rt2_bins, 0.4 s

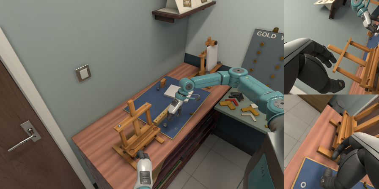R 493 -353 933, -6 -4 -100, 67 74 -7, 13, tips 17 27 107, 18 67 108, 6 43 74. L 598 42 1079, 42 -53 -73, -8 78 -62, 42, tips 15 -18 124, 24 -76 126, 6 -76 126. Base. Camera 479 342 1696, 22 -74 -64, -97 -24 -6

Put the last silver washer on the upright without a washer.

0 116 109 69 136 119 161 218 128 128 128 128 128 128 128 128 128 128 128 128 128 128 128 143 128 128 128 128 128 128 128 128 128 128 128 128
